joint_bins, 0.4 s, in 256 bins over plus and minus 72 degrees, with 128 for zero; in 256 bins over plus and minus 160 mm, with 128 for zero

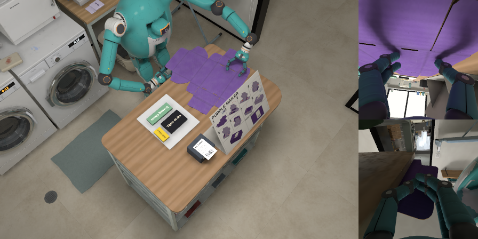R joints 26 51 -68 97 5 48 -59, 283 -38 843, 10 98 18, -100 10 1, 0, tips 0 -6 144, 12 3 146, -12 3 146. L joints 80 42 -77 33 -44 72 10, 633 199 903, 8 -64 -76, 97 22 -9, 71, tips 0 43 146, 12 -45 147, -12 -45 147. Torso joints 484. Base. Camera 1353 -907 2575, -37 31 -87, 69 72 -4

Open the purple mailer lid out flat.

129 132 129 136 129 123 131 0 128 128 128 128 128 128 128 128 128 127 125 128 123 128 129 125 175 128 130 127 128 128 128 128 128 128 128 128 128 128
